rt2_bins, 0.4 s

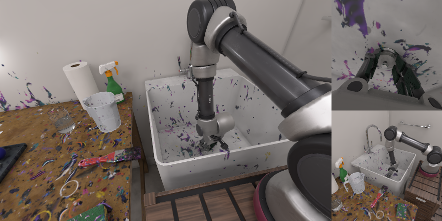R 701 -74 585, 33 6 -94, -17 99 0, 42. Camera 194 190 1257, 79 -9 -61, -17 -98 -8

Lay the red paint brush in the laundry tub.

0 125 144 189 122 153 134 77
